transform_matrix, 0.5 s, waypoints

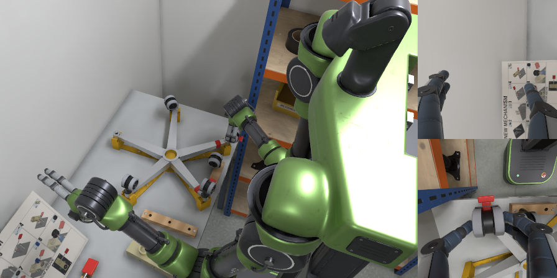R 305 -466 136, 0 2 -100, -7 100 2, 46, tips 0 -30 144, 12 33 147, -12 33 147. L 642 172 430, 87 -23 -43, -42 11 -90, 126, tips 0 75 145, 12 -74 147, -12 -74 147. Base. Camera 141 557 1371, 16 -60 -78, -94 -33 7
right matrix: -0.997 -0.072 0.002 0.305 -0.072 0.997 0.022 -0.466 -0.003 0.022 -1.000 0.136; gripper: 0.046; thumb: 0.000 -0.030 0.144; index: 0.012 0.033 0.147; middle: -0.012 0.033 0.147
left matrix: -0.260 -0.416 0.871 0.642 -0.966 0.112 -0.235 0.172 0.000 -0.903 -0.431 0.430; gripper: 0.126; thumb: 0.000 0.075 0.145; index: 0.012 -0.074 0.147; middle: -0.012 -0.074 0.147
base: 0.000 0.000 0.000

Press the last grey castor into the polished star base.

right matrix: -0.997 -0.077 0.003 0.321 -0.077 0.997 0.030 -0.411 -0.005 0.030 -1.000 0.192; gripper: 0.053; thumb: 0.000 -0.035 0.145; index: 0.012 0.035 0.147; middle: -0.012 0.035 0.147
left matrix: -0.261 -0.422 0.868 0.643 -0.965 0.118 -0.233 0.171 -0.004 -0.899 -0.438 0.430
